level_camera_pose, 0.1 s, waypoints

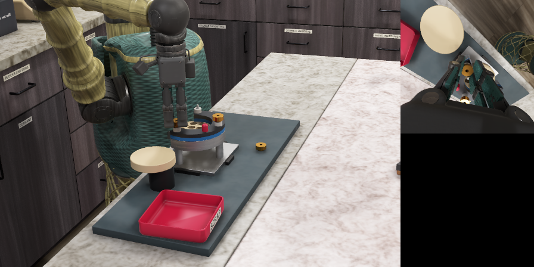R -82 537 1334, 0 100 0, -2 0 100, 21. Camera 1700, -2 40 92, 100 5 0
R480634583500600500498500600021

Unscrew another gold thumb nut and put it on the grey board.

R480634584499600500454500589000
